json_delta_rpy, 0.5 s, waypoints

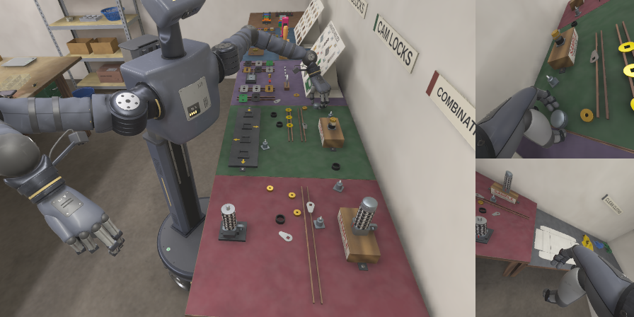R 330 -500 273, 0 0 -100, 100 10 0, 48, tips 15 15 124, 24 79 126, 6 79 125, -10 40 66, -21 39 59. L 312 620 21, -1 0 -100, -93 36 1, 45, tips 15 -17 125, 24 -77 125, 6 -77 125, -10 -41 66, -21 -39 60. Camera 754 -576 753, -47 58 -66, 80 60 -5

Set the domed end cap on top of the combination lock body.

{"right": {"position": {"x": -0.1, "y": -0.2, "z": -0.1}, "rotation": {"roll": 0.0, "pitch": 0.0, "yaw": -0.1}, "grip": 0.51, "thumb": {"thumb_x": 0.1, "thumb_y": -0.1, "thumb_z": 0.0}, "index": {"index_x": 0.0, "index_y": 0.2, "index_z": 0.0}, "middle": {"middle_x": 0.0, "middle_y": 0.7, "middle_z": -0.1}, "ring": {"ring_x": -0.1, "ring_y": 0.0, "ring_z": -0.5}, "little": {"little_x": 0.3, "little_y": 0.0, "little_z": 0.0}}, "left": {"position": {"x": -0.1, "y": -0.2, "z": -0.6}, "grip": 0.18, "thumb": {"thumb_x": 0.1, "thumb_y": -7.1, "thumb_z": 0.1}, "index": {"index_x": 0.0, "index_y": 9.8, "index_z": 1.1}, "middle": {"middle_x": 0.0, "middle_y": 10.1, "middle_z": 0.1}, "ring": {"ring_x": -0.1, "ring_y": -0.3, "ring_z": 0.0}, "little": {"little_x": 0.1, "little_y": 0.0, "little_z": 0.5}}}
